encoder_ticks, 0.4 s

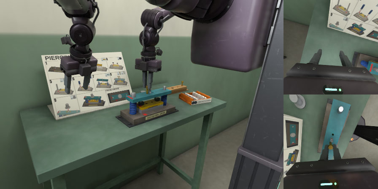R joints 104 4 -112 103 -67 9 84, 376 38 151, -1 -1 -100, -97 -24 1, 15. L joints 115 84 -121 125 -68 -16 -48, 438 345 183, 34 2 -94, 7 -100 1, 60. Torso joints 827. Base. Camera -177 614 391, 67 -66 -34, -69 -72 4
3231,2096,776,3225,1286,2153,3007,15,3352,3000,668,3467,1277,1872,1500,60,827,0,0,2048

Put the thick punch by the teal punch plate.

3201,2088,753,3209,1305,2124,2998,0,3352,3000,668,3467,1277,1871,1500,60,828,0,0,2048
